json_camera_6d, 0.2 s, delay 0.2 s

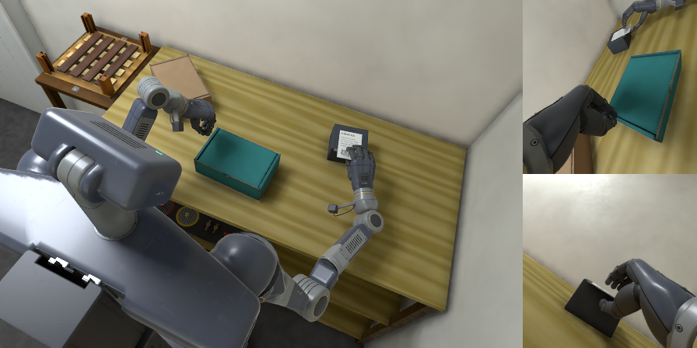R 287 -57 1209, -8 -52 85, 3 -86 -51, 30, tips 15 24 125, 21 69 125, 4 69 125, -12 70 122, -27 72 109. L -174 -132 1156, -2 51 86, -91 34 -22, 0, tips 15 -41 124, 21 -51 126, 4 -50 125, -13 -51 122, -28 -53 109. Base. Camera 1053, 7 -53 -85
{"right": {"position": [0.287, -0.057, 1.209], "rotation": [-0.996, 0.012, -0.087, 0.034, -0.857, -0.515], "gripper": 0.030, "thumb": [0.015, 0.024, 0.125], "index": [0.021, 0.069, 0.125], "middle": [0.004, 0.069, 0.125], "ring": [-0.012, 0.070, 0.122], "little": [-0.027, 0.072, 0.109]}, "left": {"position": [-0.174, -0.132, 1.156], "rotation": [0.408, 0.789, -0.459, -0.913, 0.342, -0.223], "gripper": 0.000, "thumb": [0.015, -0.041, 0.124], "index": [0.021, -0.051, 0.126], "middle": [0.004, -0.050, 0.125], "ring": [-0.013, -0.051, 0.122], "little": [-0.028, -0.053, 0.109]}, "base": [0.000, 0.000, 0.000]}

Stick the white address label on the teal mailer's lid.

{"right": {"position": [0.287, -0.057, 1.209], "rotation": [-0.996, 0.011, -0.086, 0.035, -0.856, -0.515], "gripper": 0.021, "thumb": [0.015, 0.029, 0.125], "index": [0.021, 0.064, 0.125], "middle": [0.004, 0.065, 0.125], "ring": [-0.012, 0.064, 0.122], "little": [-0.027, 0.067, 0.109]}, "left": {"position": [-0.174, -0.132, 1.156], "rotation": [0.408, 0.789, -0.459, -0.913, 0.342, -0.224], "gripper": 0.000, "thumb": [0.016, -0.045, 0.123], "index": [0.021, -0.048, 0.124], "middle": [0.004, -0.050, 0.125], "ring": [-0.013, -0.051, 0.122], "little": [-0.028, -0.053, 0.109]}, "base": [0.000, 0.000, 0.000]}
